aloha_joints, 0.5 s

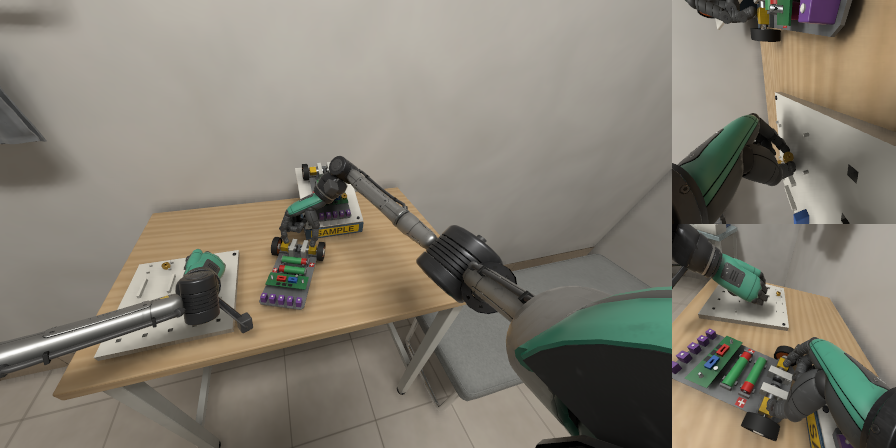R joints 60 25 -36 54 82 -83 -41, 584 -151 902, -29 18 -94, 52 86 0, 36, tips 16 11 124, 14 82 125, 6 43 75, -10 40 66, -21 39 59. L joints 79 32 -103 101 10 -76 39, 564 111 877, 44 62 -65, -81 58 0, 5, tips 15 -32 125, 16 -60 127, 6 -44 74, -10 -40 66, -21 -39 59. Torso joints 280. Base. Head -24 34. Camera 119 -36 1346, 70 -34 -63, -41 -91 4
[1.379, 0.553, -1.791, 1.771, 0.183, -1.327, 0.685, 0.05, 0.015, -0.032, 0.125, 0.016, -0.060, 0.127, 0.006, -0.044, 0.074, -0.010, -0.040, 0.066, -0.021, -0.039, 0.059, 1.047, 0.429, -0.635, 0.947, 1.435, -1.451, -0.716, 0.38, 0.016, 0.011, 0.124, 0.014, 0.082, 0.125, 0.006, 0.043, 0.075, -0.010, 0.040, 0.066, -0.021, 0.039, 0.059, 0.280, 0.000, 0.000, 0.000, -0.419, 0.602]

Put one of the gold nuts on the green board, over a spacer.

[1.378, 0.553, -1.791, 1.769, 0.184, -1.326, 0.684, 0.00, 0.016, -0.046, 0.121, 0.018, -0.046, 0.122, 0.006, -0.044, 0.070, -0.010, -0.040, 0.062, -0.021, -0.039, 0.056, 1.045, 0.429, -0.634, 0.945, 1.437, -1.449, -0.721, 0.37, 0.016, 0.012, 0.124, 0.014, 0.082, 0.125, 0.006, 0.043, 0.075, -0.010, 0.041, 0.066, -0.021, 0.039, 0.059, 0.280, 0.000, 0.000, 0.000, -0.417, 0.601]
